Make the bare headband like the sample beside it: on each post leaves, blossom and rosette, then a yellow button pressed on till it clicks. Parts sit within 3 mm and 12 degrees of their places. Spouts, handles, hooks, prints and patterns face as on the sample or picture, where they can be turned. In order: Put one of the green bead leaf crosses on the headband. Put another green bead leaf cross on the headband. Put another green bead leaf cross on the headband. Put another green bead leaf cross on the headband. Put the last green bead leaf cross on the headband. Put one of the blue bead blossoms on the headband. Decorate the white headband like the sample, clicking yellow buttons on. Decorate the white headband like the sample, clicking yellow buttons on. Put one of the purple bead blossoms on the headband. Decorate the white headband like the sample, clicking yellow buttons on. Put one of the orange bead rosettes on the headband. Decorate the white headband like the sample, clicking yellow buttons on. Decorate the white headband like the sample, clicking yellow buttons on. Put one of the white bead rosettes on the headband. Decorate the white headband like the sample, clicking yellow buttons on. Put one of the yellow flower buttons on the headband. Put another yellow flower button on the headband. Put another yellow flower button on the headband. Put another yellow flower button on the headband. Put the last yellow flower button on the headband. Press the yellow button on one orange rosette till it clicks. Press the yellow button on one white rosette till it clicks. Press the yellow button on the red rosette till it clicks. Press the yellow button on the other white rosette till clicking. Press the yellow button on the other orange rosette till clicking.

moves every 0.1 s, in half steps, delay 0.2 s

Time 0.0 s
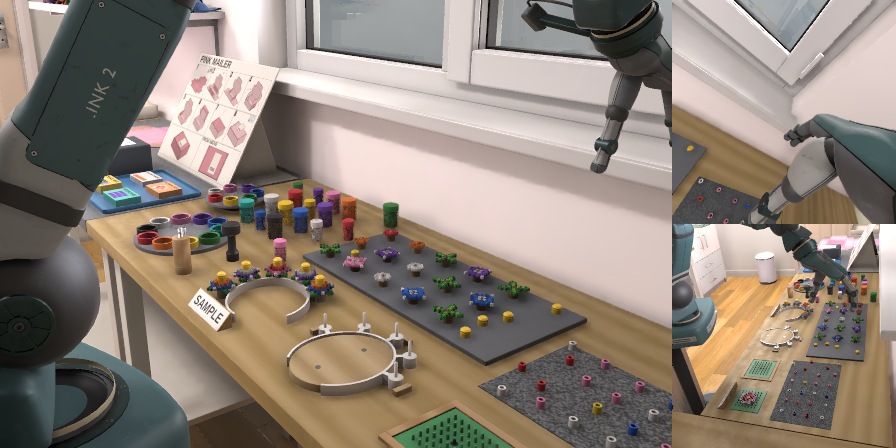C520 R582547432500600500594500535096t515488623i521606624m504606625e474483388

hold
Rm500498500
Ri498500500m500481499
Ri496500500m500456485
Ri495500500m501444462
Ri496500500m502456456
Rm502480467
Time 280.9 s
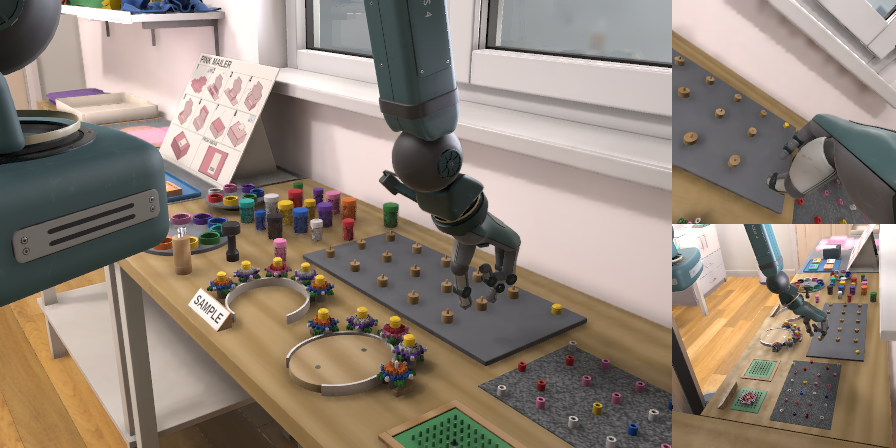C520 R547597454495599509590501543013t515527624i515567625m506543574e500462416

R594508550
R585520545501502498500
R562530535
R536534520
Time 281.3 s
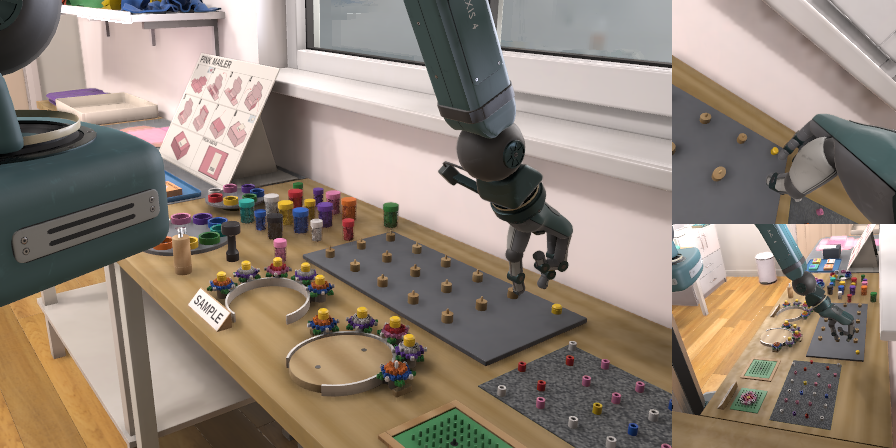C520 R567598464495599509591501542013t515527624i515567625m506543574e504472418

R515528507
R504514501
hold
R500500500500500500500
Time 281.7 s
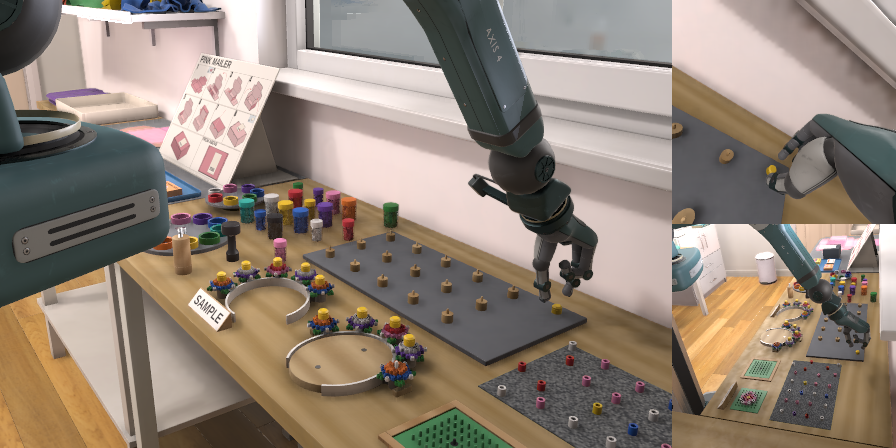C520 R576604469495599510591500541013t515527624i515567625m506543574e507483419

hold
hold
hold
hold
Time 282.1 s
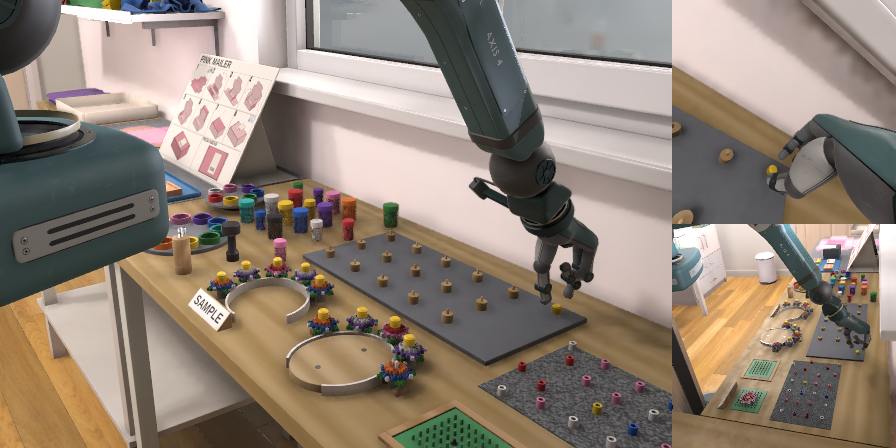C520 R576604470496599510591500541013t515527624i515567625m506543574e507484420

hold
R500508500t500502500i500498500
R501518498t500504499i500496499m500500498
R501522498t500501500i500499500m500501500
R503518500t500503499i500497499m500500498
R502510501t500500501i500499500m500500501
R500504500t500502500i500498500m500500499
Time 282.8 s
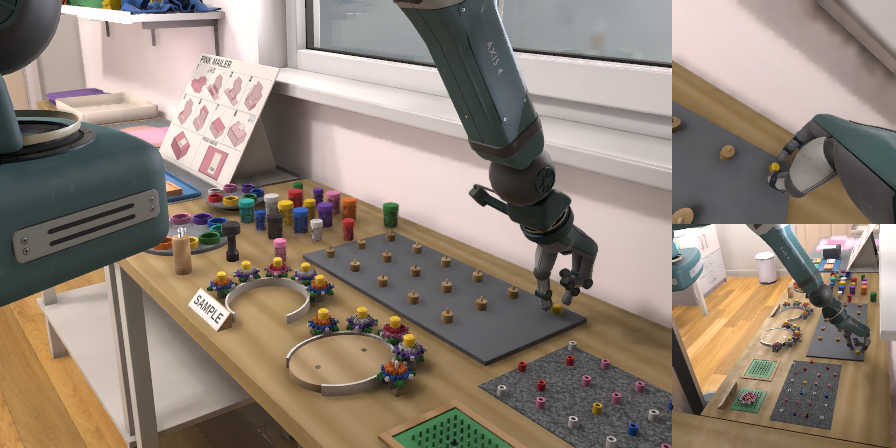C520 R576607469495599510591500541009t515530624i515564625m506543573e508486420

Rm500500498
Rt500499500i500502500m500500501
Rt500504500i500497500
hold
hold
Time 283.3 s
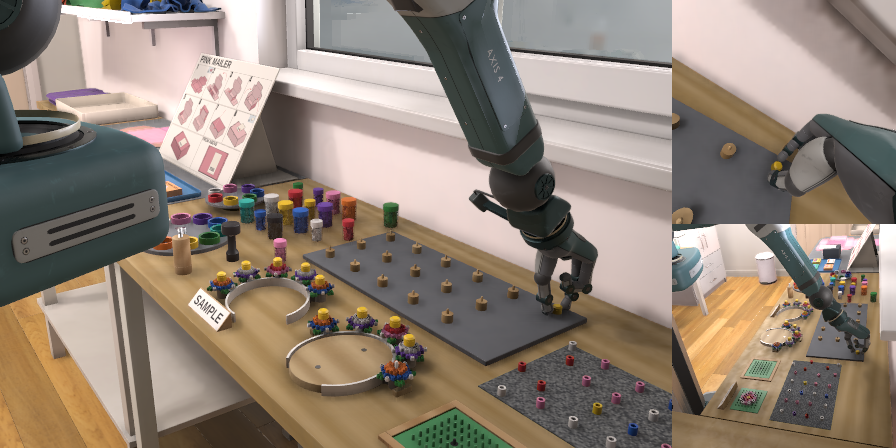C520 R576609469496599510591500541008t515531624i515563625m507543572e508487420

Rt500499500i500501500
Rt500502499i500497499m500500499
Rm500500497
Rt500503499
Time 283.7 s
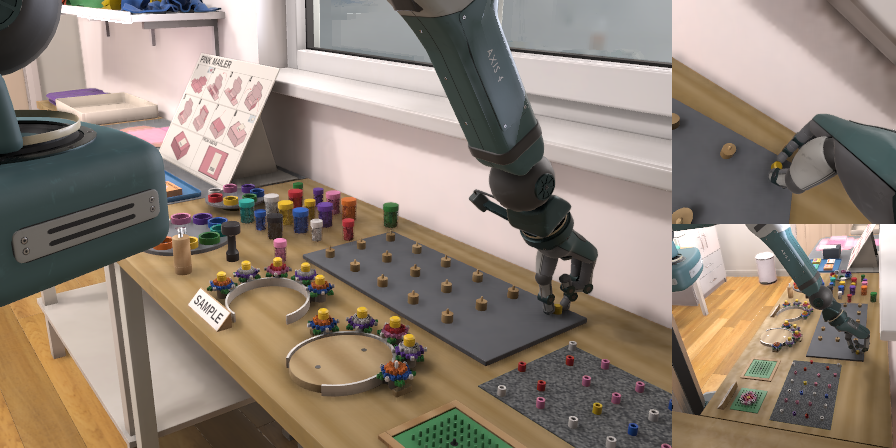C520 R576609469496599510591500541004t515534624i515561625m507543574e508487420

Rm500500497
Rm500500497
hold
hold
R500486500
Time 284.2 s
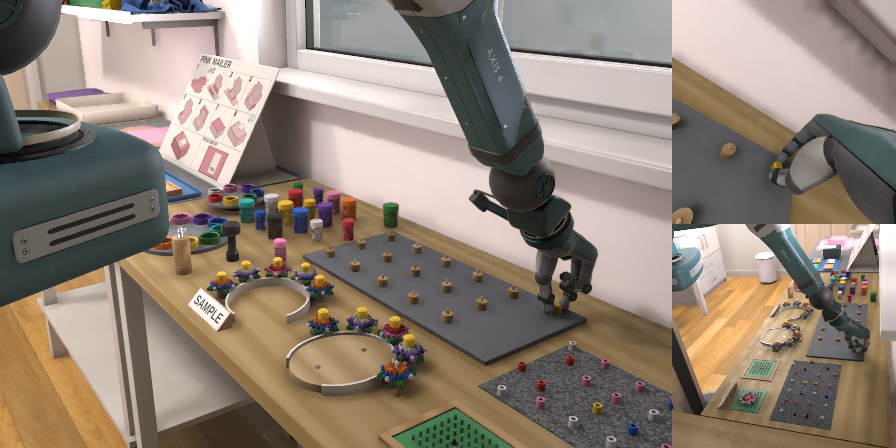C520 R576609469496599510591500541003t515534624i516560625m507544570e508487420

R498470499
R491454492
R476450482
R449458465
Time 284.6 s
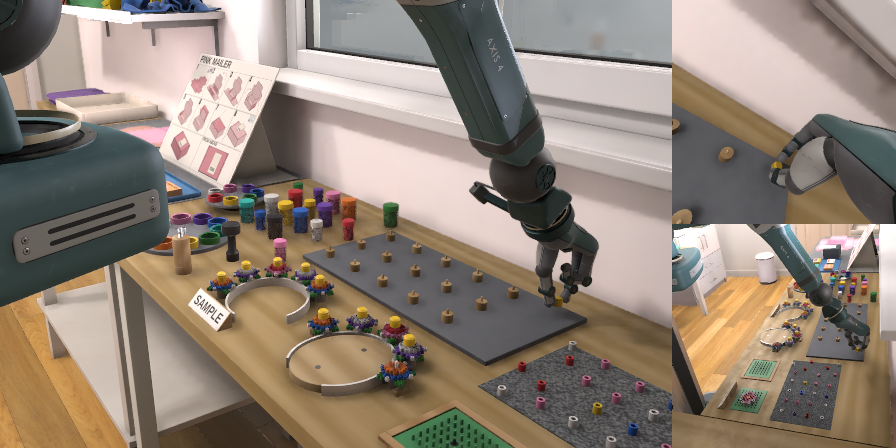C520 R576605469496599510591500541003t515534624i516560625m507544569e508485420

R425472447
R412486436
R409496434499502502500
R408500435
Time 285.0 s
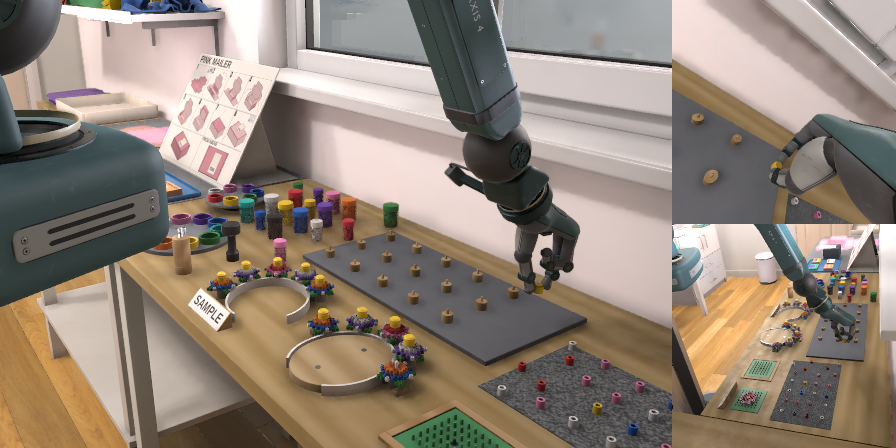C520 R564597461496599510591499541003t515534624i516560625m507544569e504471417

R408500435
R408500435500502500500
R408502435
R408502435499502502500
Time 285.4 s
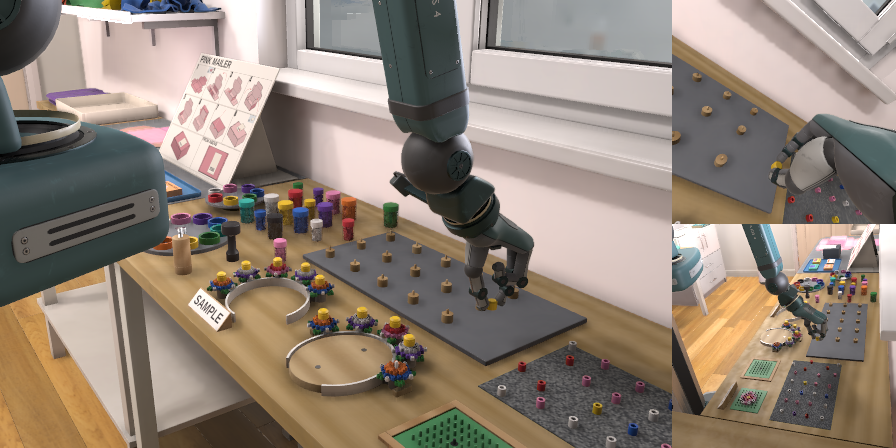C520 R546597448496599510592500540003t515534624i516560625m507544569e501462414

R410502437499502502500
R414506438
R420512443499502502500
R443518459
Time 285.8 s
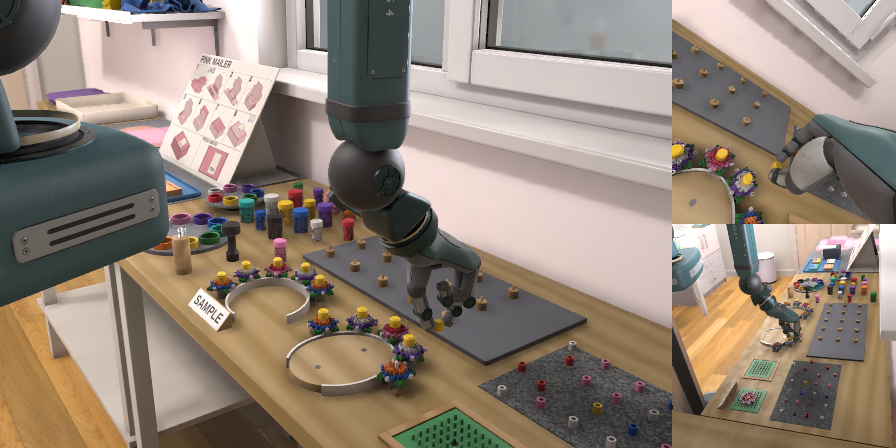C520 R527597434496599510592499539003t515534624i516560625m507544569e499457412

R465522476500502500500
R485516490
R495508496
hold
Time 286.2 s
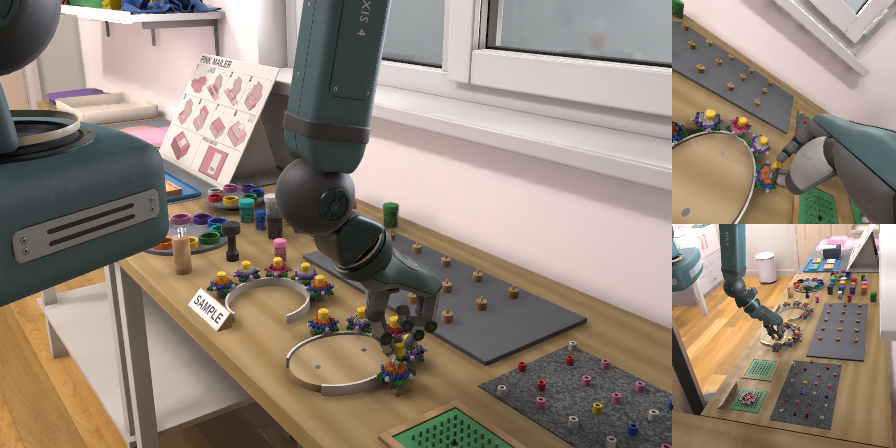C520 R516601427496599510593500538003t515534624i516560625m507544569e501460412

R500500500
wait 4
R500504500
R499510502
R499512502
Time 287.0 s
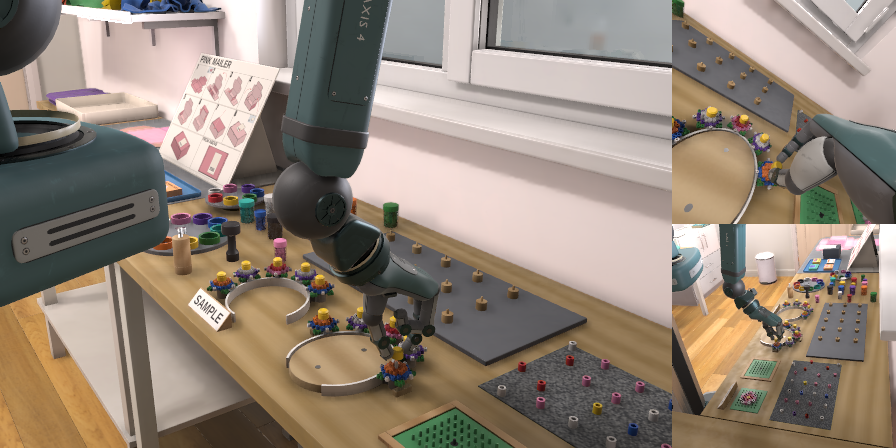C520 R516601426496599510593500538003t515534624i516560625m507544569e502461412

R499512502
R500508500
hold
R502500501500500500500
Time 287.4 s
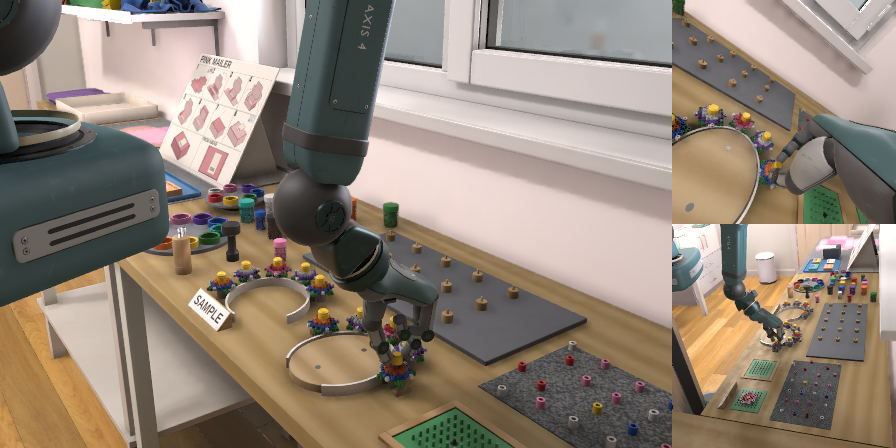C520 R516603427496599510593500538003t515534624i516560625m507544569e503464413

hold
Ri500499500
Rt500501500
Rt500499500i500501500
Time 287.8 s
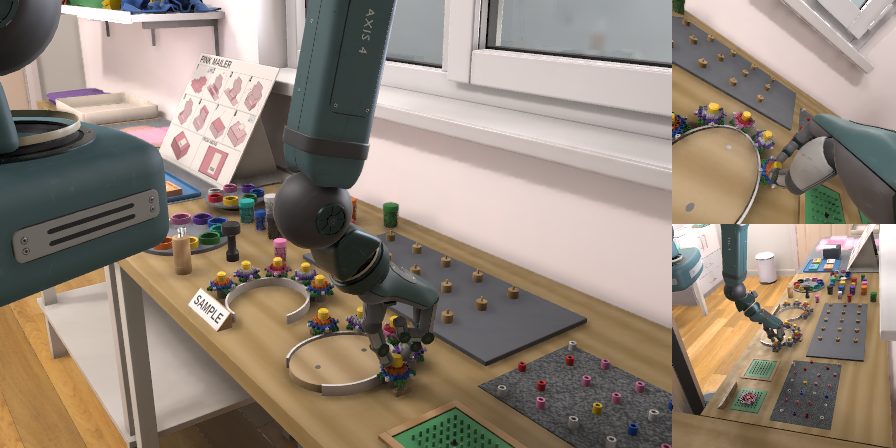C520 R516604427496599510593500538003t515534624i516560625m507544569e503464413

Rt500498500i500502500
Rt500498500
hold
R498498499t500498500i500501500m500500502
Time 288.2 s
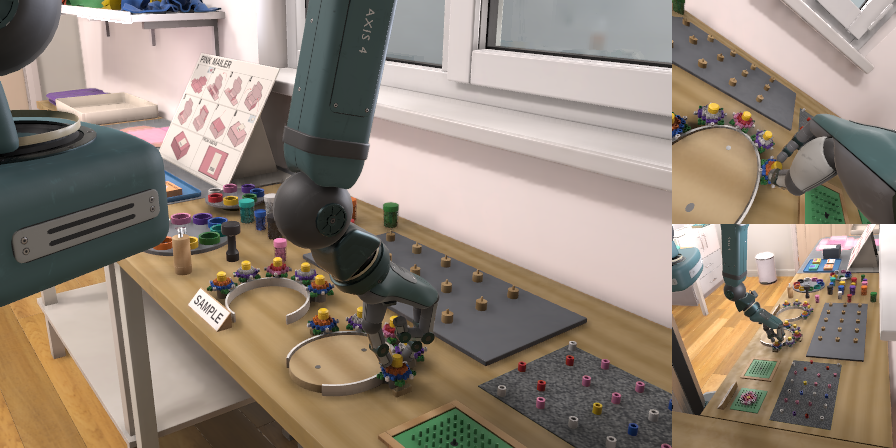C520 R516603427496599510593500538005t515533624i516562625m507544569e503464413

R498488499t500498500i500502500
R500480500t500497500m500499503
R500476500t500498501m500500502
R500476500m500500502
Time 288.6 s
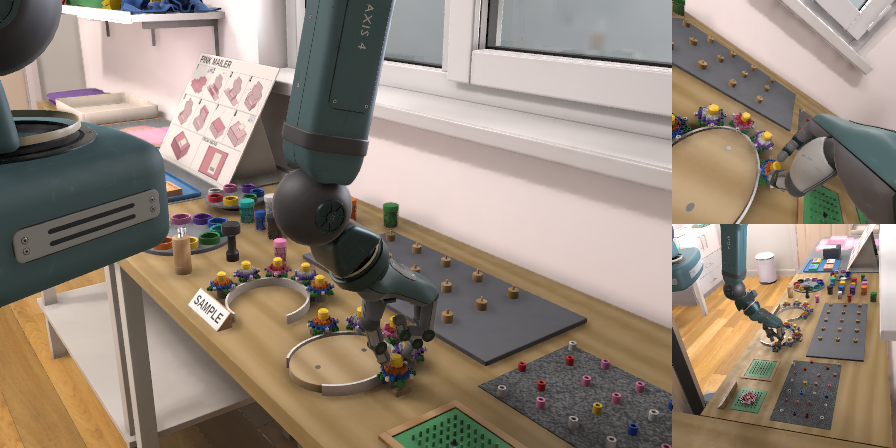C520 R516602427496599510593500538008t515531624i516563625m507543570e503463413

Rm499500502
R500494500m499500502
hold
hold
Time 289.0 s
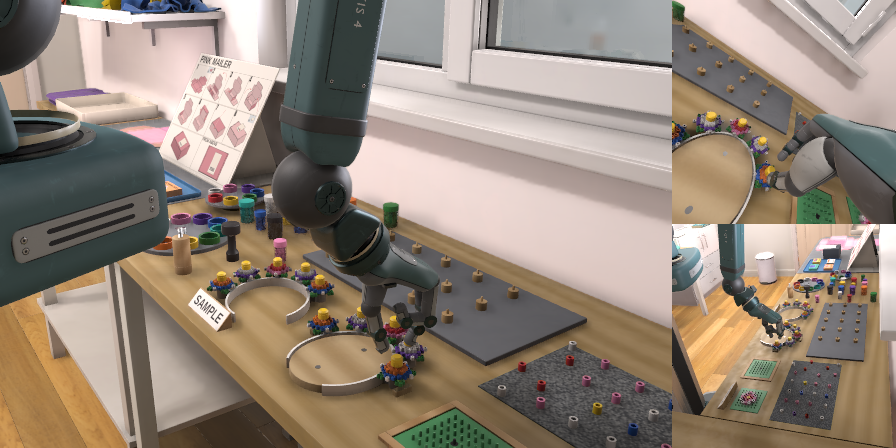C520 R516598427496599510593500538010t515529625i516564625m506543573e500459412

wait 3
Rt505502500i499504501m500500502
Rt528514497i499522501m500500514
Rt547532484i500553492m498528545
Rt547549468i508564479m497581545
Rt523558457i509553476m496602518
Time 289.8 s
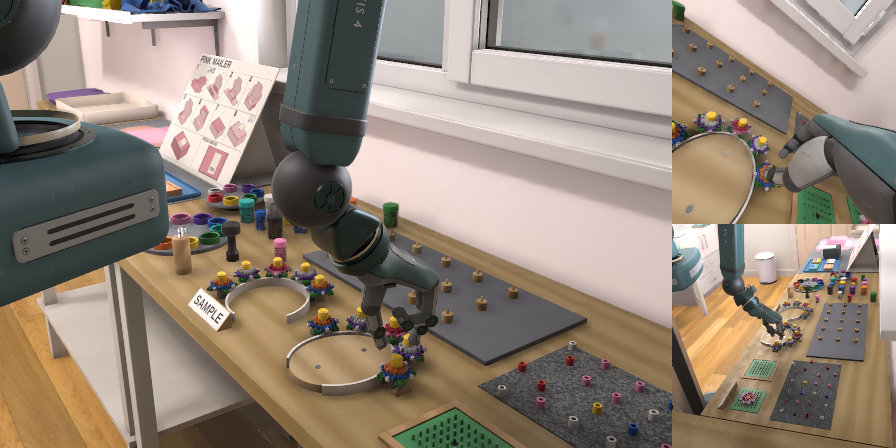C520 R516598427496599510593500538010t530535624i515576627m506542582e500459412

Rt496549461i509531479m501582489
Rt486530476i506514488m502538481
Rt493510491i502501498m502509493
Rt497495504i495479517m500481511
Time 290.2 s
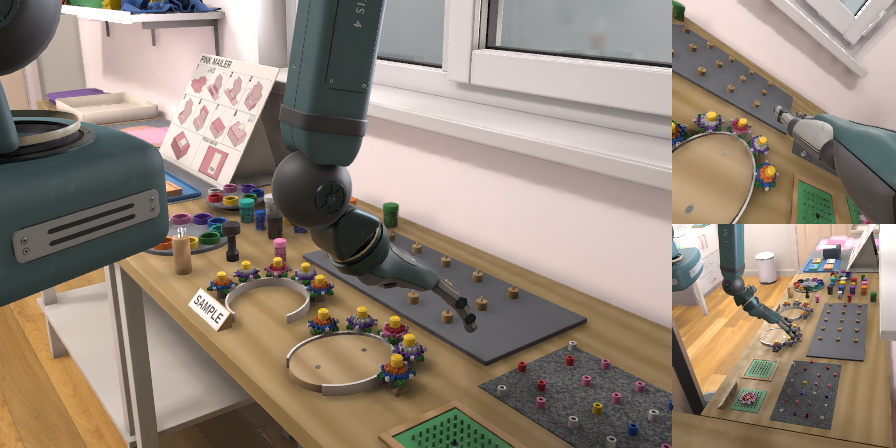C520 R516598427496599510593500538030t564596579i524639602m503643612e500459412

Rt495479512i491446528m499433515
Rt484465513i492421521m501403483
Rt472455504i497429508m502419458
Rt471461495i500455498m503459455
